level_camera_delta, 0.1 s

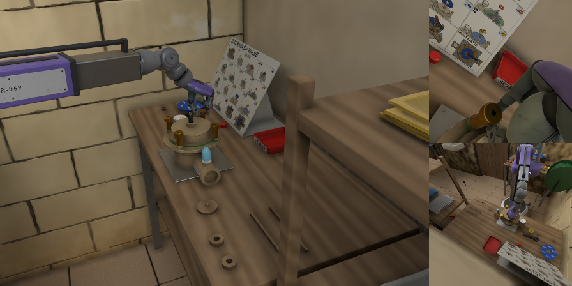R -61 548 1197, 0 100 0, 96 0 29, 2, tips 13 31 121, 16 63 122, 7 32 71, -8 29 65, -17 31 57. Base. Camera 694, -2 49 87, 100 4 0

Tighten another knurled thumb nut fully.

R498500503500498500501t501499500i501501500m500500500r500500499l501500501 B500500500
